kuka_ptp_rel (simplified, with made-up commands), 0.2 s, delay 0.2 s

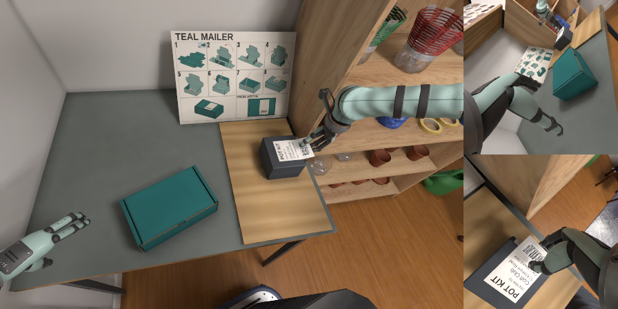R joints 84 68 -102 90 121 -67 158, 509 -285 102, 18 64 -74, -20 -72 -67, 18, tips 13 23 104, 18 54 105, 3 54 105. L joints 16 37 21 95 114 -102 -31, 470 361 152, 31 -21 -93, -44 83 -34, 81, tips 12 9 104, 18 -88 104, 4 -88 105. Torso joints 315. Base. Camera 253 164 654, 47 -32 -82, -43 -90 11

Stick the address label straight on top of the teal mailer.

R: PTP_REL {A1 0.09, A2 0.06, A3 0.01, A4 0.08, A5 0.05, A6 -0.08, A7 0.06}
R: GRIP(5.5)
R: SET_thumb({thumb_x -0.9, thumb_y 2.3, thumb_z 0.0})
R: SET_index({index_x 0.0, index_y -2.9, index_z 0.1})
R: SET_middle({middle_x 0.0, middle_y -2.9, middle_z 0.1})
